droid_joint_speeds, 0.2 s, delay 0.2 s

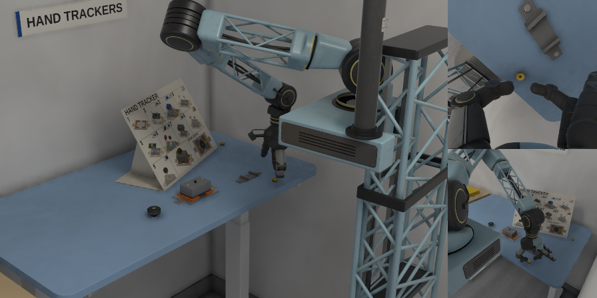R joints -37 75 -53 142 113 55 -62, 410 -108 884, 2 -2 -100, 70 -71 3, 30, tips 0 -28 158, 30 125 157, 0 25 160, -30 125 157. Torso joints 693. Base. Camera -758 1565 1791, 60 -71 -38, -77 -64 0

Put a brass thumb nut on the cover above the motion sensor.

[-0.03, 0.01, 0.04, -0.02, 0.04, -0.02, 0.03, 0.85, 0.000, 0.016, 0.001, 0.000, 0.000, 0.000, 0.000, -0.022, 0.000, 0.000, 0.000, 0.000, 0.000, 0.000, 0.000, 0.00]
